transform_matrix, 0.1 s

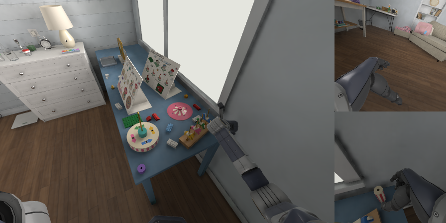R 633 -316 862, 64 -2 -76, -3 -100 0, 47, tips 15 4 124, 15 89 126, 6 44 74, -10 40 66, -22 39 60. L 45 438 629, 37 67 -65, 87 -49 0, 96, tips 15 12 123, 21 -106 124, 4 -106 125, -13 -107 122, -28 -104 102. Base. Head 3 45. Camera 113 5 1471, 71 4 -71, 5 -100 0
right matrix: 0.765 -0.026 0.644 0.633 -0.021 -1.000 -0.015 -0.316 0.644 -0.002 -0.765 0.862; gripper: 0.047; thumb: 0.015 0.004 0.124; index: 0.015 0.089 0.126; middle: 0.006 0.044 0.074; ring: -0.010 0.040 0.066; little: -0.022 0.039 0.060
left matrix: 0.315 0.872 0.374 0.045 0.563 -0.489 0.666 0.438 0.764 0.001 -0.645 0.629; gripper: 0.096; thumb: 0.015 0.012 0.123; index: 0.021 -0.106 0.124; middle: 0.004 -0.106 0.125; ring: -0.013 -0.107 0.122; little: -0.028 -0.104 0.102
base: 0.000 0.000 0.000
head: 0.054 0.785

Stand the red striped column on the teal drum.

right matrix: 0.765 -0.017 0.644 0.642 -0.014 -1.000 -0.010 -0.315 0.644 -0.002 -0.765 0.849; gripper: 0.042; thumb: 0.015 0.008 0.124; index: 0.015 0.086 0.126; middle: 0.006 0.043 0.074; ring: -0.010 0.040 0.065; little: -0.021 0.039 0.060
